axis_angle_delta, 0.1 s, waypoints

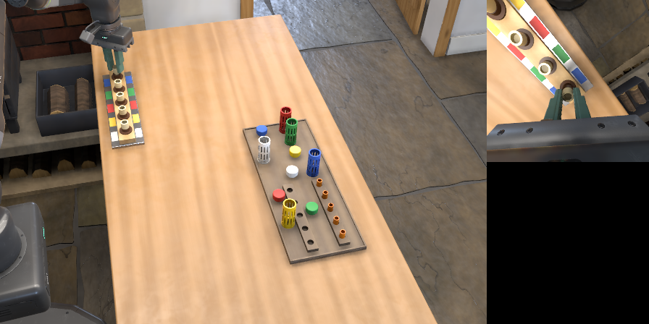R 412 488 58, 0 0 -100, -79 61 0, 18. Base. Camera 359 -895 1040, 20 68 -71, 96 -28 0

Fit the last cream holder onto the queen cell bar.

position: 0.0 0.0 -0.7; gripper: 0.0
base: 0.0 0.0 0.0
